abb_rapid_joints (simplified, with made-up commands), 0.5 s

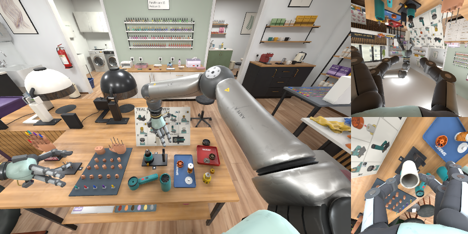R joints 110 13 -127 70 -66 29 -53, 645 -145 211, -1 -1 -100, -94 -33 1, 31, tips 0 -25 143, 23 79 144, 0 24 145, -23 83 143. L joints 81 71 -92 88 -31 55 -37, 584 266 294, 16 -93 -34, 98 17 0, 44, tips 0 31 145, 23 -101 131, 0 -30 147, -23 -101 131. Torso joints 767. Base. Head -24 36. Camera 136 -33 729, 74 -32 -59, -40 -92 0
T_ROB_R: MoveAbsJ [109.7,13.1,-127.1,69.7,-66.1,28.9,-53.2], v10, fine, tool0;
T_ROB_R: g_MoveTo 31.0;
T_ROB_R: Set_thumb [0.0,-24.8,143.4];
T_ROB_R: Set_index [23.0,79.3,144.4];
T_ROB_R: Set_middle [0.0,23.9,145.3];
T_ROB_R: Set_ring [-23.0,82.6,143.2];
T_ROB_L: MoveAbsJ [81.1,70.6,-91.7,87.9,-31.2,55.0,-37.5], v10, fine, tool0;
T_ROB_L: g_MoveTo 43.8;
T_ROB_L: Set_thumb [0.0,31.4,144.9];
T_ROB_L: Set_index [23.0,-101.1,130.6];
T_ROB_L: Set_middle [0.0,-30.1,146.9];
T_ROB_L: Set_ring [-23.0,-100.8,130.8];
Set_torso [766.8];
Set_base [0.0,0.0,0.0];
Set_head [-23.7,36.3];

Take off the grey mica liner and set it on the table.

T_ROB_R: MoveAbsJ [101.9,23.4,-125.9,67.4,-65.4,21.9,-82.5], v300, fine, tool0;
T_ROB_R: g_MoveTo 16.2;
T_ROB_R: Set_thumb [0.0,12.2,124.4];
T_ROB_R: Set_index [23.0,77.7,144.9];
T_ROB_R: Set_middle [0.0,-28.1,110.3];
T_ROB_R: Set_ring [-23.0,79.4,145.0];
T_ROB_L: MoveAbsJ [80.8,70.5,-91.8,87.6,-30.9,55.1,-37.7], v10, fine, tool0;
T_ROB_L: g_MoveTo 44.2;
T_ROB_L: Set_thumb [0.0,31.4,145.0];
T_ROB_L: Set_index [23.0,-103.3,128.4];
T_ROB_L: Set_middle [0.0,-30.0,147.0];
T_ROB_L: Set_ring [-23.0,-103.1,128.6];
Set_torso [769.6];
Set_base [-0.1,-0.1,0.0];
Set_head [-23.5,36.3];
